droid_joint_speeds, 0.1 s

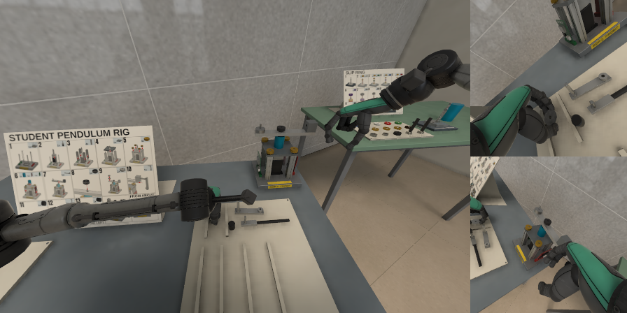R joints 118 51 -94 69 121 -70 -24, 637 -249 973, -13 14 -98, 73 69 0, 38, tips 15 20 124, 24 73 126, 6 73 125, -9 40 66, -22 39 59. L joints 82 49 -82 127 37 -90 86, 487 111 791, 0 0 -100, -99 -17 0, 25, tips 15 -24 124, 24 -64 125, 6 -66 125, -10 -40 64, -21 -39 58. Torso joints 154. Base. Head 6 21. Camera 203 10 1209, 81 10 -57, 10 -99 -3

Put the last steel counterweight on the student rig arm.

[-0.01, -0.01, 0.00, -0.01, 0.00, 0.00, 0.00, 0.61, 0.000, 0.000, 0.000, 0.000, 0.000, 0.000, 0.000, 0.000, 0.000, 0.000, 0.000, 0.000, 0.000, 0.000, 0.000, 0.28, 0.00, 0.00, 0.04, 0.28, -0.09, 0.00, 0.89, 0.001, 0.019, 0.004, 0.000, 0.000, 0.000, 0.000, 0.000, 0.000, 0.000, 0.000, -0.015, 0.000, 0.000, 0.000, 0.001, 0.000, 0.000, 0.00, 0.00, 0.00]
